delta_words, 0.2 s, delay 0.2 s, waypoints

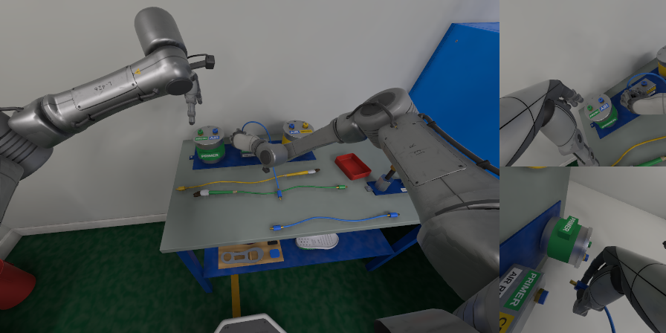R -34 495 678, -2 26 97, -99 -12 1, 2, tips 18 39 121, 19 65 123, 7 48 68, -11 46 60. L -166 291 531, 0 100 0, 13 0 -99, 104, tips 9 10 133, 25 -112 135, 6 -113 135, -11 -113 131. Base. Camera 641, 0 71 70, 100 0 0

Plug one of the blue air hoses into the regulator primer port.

R right 18 down 13 away 44 tipaway 7 ccw 7 tipright 6 close 2t504535479i509462470m500499501r500499501 L right 0 B500500500
